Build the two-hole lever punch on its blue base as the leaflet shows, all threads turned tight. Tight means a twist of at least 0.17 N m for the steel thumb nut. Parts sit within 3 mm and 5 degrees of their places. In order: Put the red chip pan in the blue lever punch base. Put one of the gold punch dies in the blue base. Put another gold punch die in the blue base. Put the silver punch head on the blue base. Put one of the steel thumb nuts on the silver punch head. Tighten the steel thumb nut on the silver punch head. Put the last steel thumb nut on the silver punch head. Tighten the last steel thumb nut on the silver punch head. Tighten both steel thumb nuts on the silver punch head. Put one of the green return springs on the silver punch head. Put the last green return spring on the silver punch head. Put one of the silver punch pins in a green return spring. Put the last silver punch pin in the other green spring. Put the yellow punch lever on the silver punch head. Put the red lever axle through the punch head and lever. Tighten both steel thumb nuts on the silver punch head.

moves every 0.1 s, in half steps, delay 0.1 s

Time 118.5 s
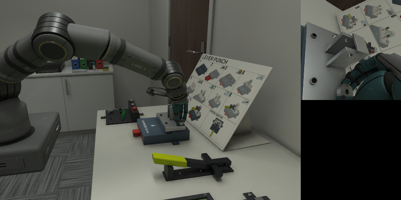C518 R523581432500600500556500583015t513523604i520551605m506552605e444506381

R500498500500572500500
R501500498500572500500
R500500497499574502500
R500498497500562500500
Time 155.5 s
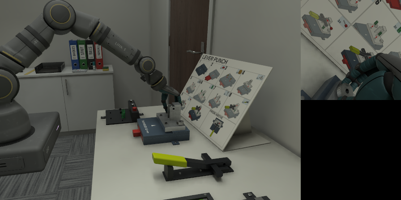C518 R518581461500600500598500519015t511524604i519552605m505552605e428494432

R500496500
hold
R499498494500504500500t503522491
Rt501521491
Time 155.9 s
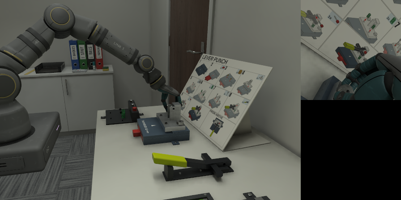C518 R518581461500600500600500504013t519527604i519551605m505553605e425496438

hold
Rt500516495i499490497m500491496
Rt500505499i500497499m500497499
Rt500499500i500501500m500501500
Rt500499500m500501500
Rt500498500i499502500m500502500
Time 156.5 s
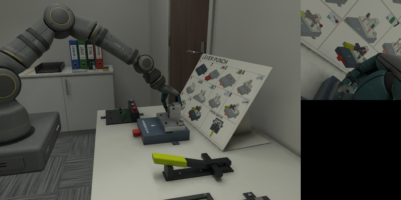C518 R518581461500600500600500503015t518525604i519552605m505554605e425496438

Rt500498500i499502500m500502500
Rt499495500i500506500m500505500
Rt497491500i500510500m500508500
Rt496492500i501510499
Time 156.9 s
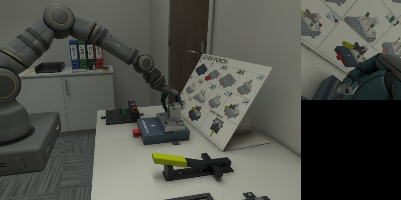C518 R518580461500600500600500503020t519523604i518555606m505556606e425496438

Rt496495501i501505500
Rt497498500
hold
Rm501500500
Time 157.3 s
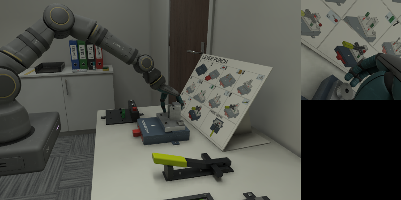C518 R518580461500600500600500503036t514515604i520564605m505563606e425496438

Rt499500500
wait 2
R500502500500466500500
R498504499499430502500
R500502497500400500500
R500500497500386500500
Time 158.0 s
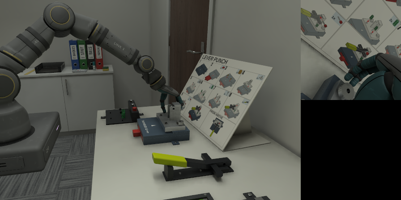C518 R517581461500600500599500515035t514516604i520564605m506563606e428494433

R504498498501382498500t496498501
R506496499504388498500e572548365
R508494496505416496500t494496501
Rt494497500
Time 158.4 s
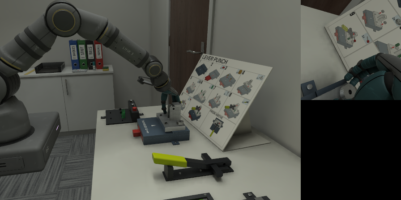C518 R517581461499600498573502569034t515517605i520564605m506563606e440496410

hold
Rt500500499
Rt502501500
hold
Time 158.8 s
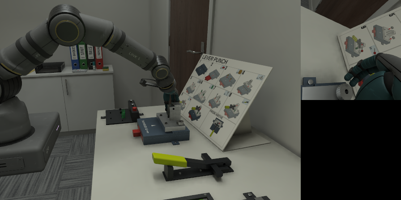C518 R518580461501600500556500583037t510514605i520564605m506563606e443499403

Rt502505500i500495500m500494500
Rt501506500
Ri500495500m500494500
Rt500505500i500494500m500494500
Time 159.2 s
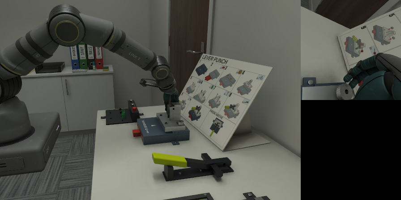C518 R518580461501600500556500583028t512519605i520560605m506559606e443499403

Rt500504500i500495500m500494500
Rt500505500i500494500m500494500
Rt500500499i500494500m500494500
Rt500499500i500494500m500499500
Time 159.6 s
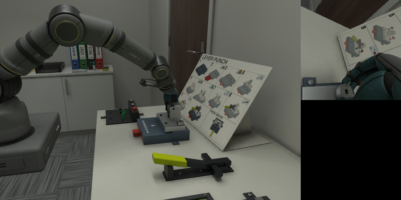C518 R518580461501600500556500583019t513522605i520554606m506553606e443499403

Rt500502500i500499500m499497499
Rt501513497i499496498m499494497
Rt502522493i499492496m499490495
Rt502520494
R498500499500512500500m500490496
R498500499500534500500i498491497
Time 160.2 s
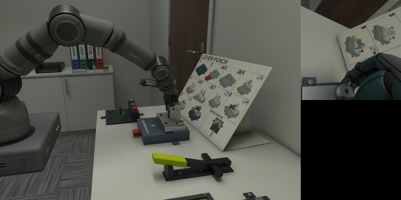C518 R518580461501600500556500583016t512523604i520552605m505552605e443499403

R498500499499556502500t503519494
R498500499500570500500t504521493i498491497m499489495
R501498498500564500500t504523492i498490497m499487494
R501498496501544498500t504525491i498490497m498485493
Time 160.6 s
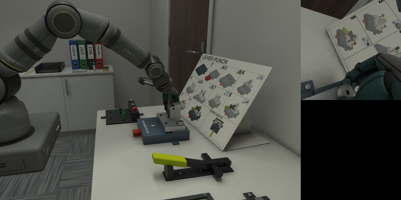C518 R518581461500600500573500568015t512524604i520550605m506553606e440495409

hold
Rt506524491
hold
hold
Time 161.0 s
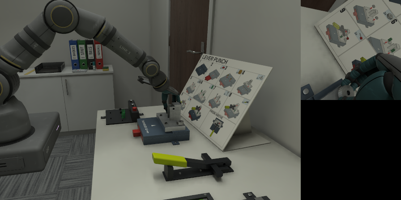C518 R517580461501600500585499553014t510525604i519549605m504553606e436493416

R502500494499524502500
R502500494499544502500
R502498494500544500500
R502498494500530500500
hold
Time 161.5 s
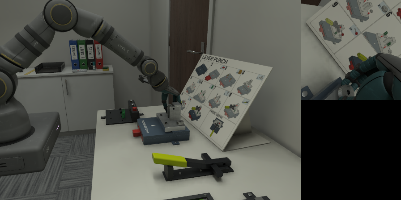C518 R517581461500600500592500539014t509525604i520550605m503553606e433492423

hold
Rt509523491i498490496m501484492
hold
R502500494498514499500
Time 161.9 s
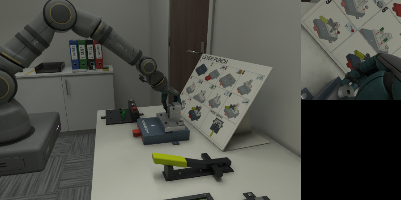C518 R517581461500600500594500534013t509525604i520550605m503553606e432492425

R502500494500536500500
R502498497500546500500
hold
R502496497498522499500
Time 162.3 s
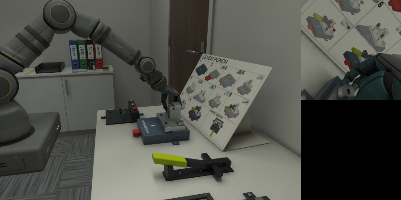C518 R517581461500600500597500522013t509526604i521549605m502553606e429493430

Rt511523491i497489495
R502498494
hold
R502498494500504500500t513524491
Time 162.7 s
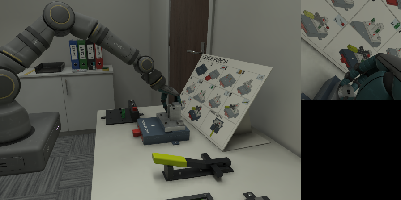C518 R517581461500600500599500514013t508525604i521549605m502553606e427495435

R502498494500524500500
R502498494500544500500
R501498496500542500500
R501496496500530500500
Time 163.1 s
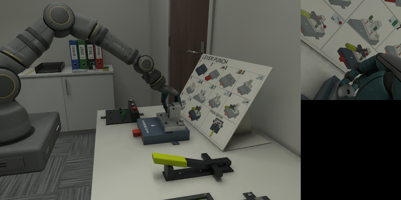C518 R517581461500600500600500505013t509525604i521549605m503552606e425496438

hold
hold
hold
Rt509523491i497489496m502483492
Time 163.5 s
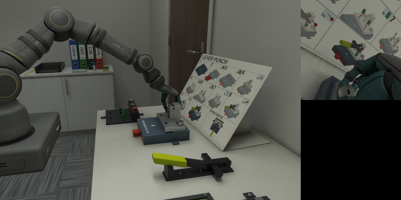C518 R518581461500600500600500493012t513526604i521548604m502553606e423498442

Rt499510497i498495498m502491496
Rt493491502i501502500m500501500
Rt491488503i501503500m498502500
Rt493489502i501503500m498502500
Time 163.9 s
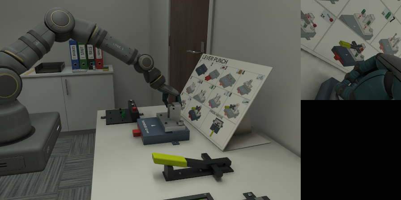C518 R518581462501600500600499493003t523535602i520547604m504553606e423499442

R499500492t493492501i500503500m499502499
Rt494495501i500503500m499502500
Rt495491501i499509501m501508500
Rt495489500i499513500m502508500
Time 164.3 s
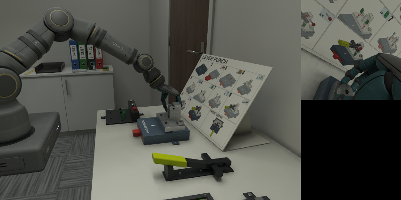C518 R518580461500600500600500492019t516523604i521553605m502556605e423498442

Rt498492500
Rt500497500i499505500m502503500
hold
Rm501500500
